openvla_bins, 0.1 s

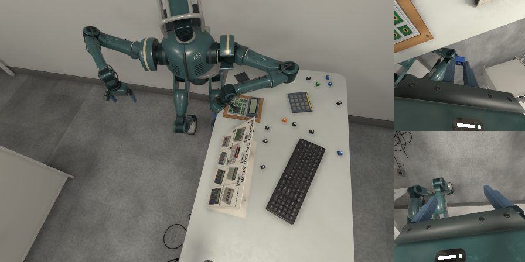R -415 -178 1221, 12 46 88, -99 -3 15, 110. L 101 -97 1208, -25 44 86, -68 55 -48, 19. Base. Camera 1134, -12 -45 -88

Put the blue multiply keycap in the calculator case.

128 128 128 128 128 128 255 128 128 128 128 128 128 37 128 128 128
